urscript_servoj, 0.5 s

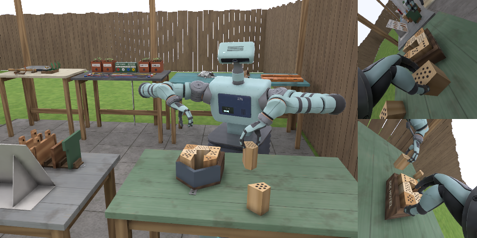R joints 76 78 -46 120 120 -56 6, 478 -119 1017, 10 24 -97, 38 89 26, 52, tips 13 7 104, 18 72 105, 3 71 105. L joints 80 84 -56 116 121 -66 11, 490 199 974, 0 0 -100, -53 85 0, 43, tips 13 -11 105, 18 -66 105, 4 -68 105. Torso joints 175. Base. Camera 1733 526 1491, -84 -46 -30, -47 88 -2
servoj([1.3263, 1.3634, -0.8048, 2.0939, 2.0933, -0.9745, 0.1111]) # right
rq_move(89) # right
set_thumb([0.013, 0.007, 0.104]) # right
set_index([0.018, 0.072, 0.105]) # right
set_middle([0.003, 0.071, 0.105]) # right
servoj([1.4003, 1.4682, -0.9802, 2.0301, 2.1152, -1.1534, 0.1943]) # left
rq_move(118) # left
set_thumb([0.013, -0.011, 0.105]) # left
set_index([0.018, -0.066, 0.105]) # left
set_middle([0.004, -0.068, 0.105]) # left
set_torso([0.175])
set_base([0.000, 0.000, 0.0000])

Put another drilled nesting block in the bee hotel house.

servoj([1.3254, 1.3649, -0.8040, 2.0962, 2.0933, -0.9730, 0.1114]) # right
rq_move(87) # right
set_thumb([0.013, 0.006, 0.104]) # right
servoj([1.7526, 0.9693, -1.0173, 1.4444, 2.2872, -1.4987, 0.1664]) # left
rq_move(164) # left
set_thumb([0.014, -0.025, 0.103]) # left
set_index([0.018, -0.058, 0.104]) # left
set_middle([0.004, -0.062, 0.104]) # left
set_base([0.000, 0.000, 0.0006])
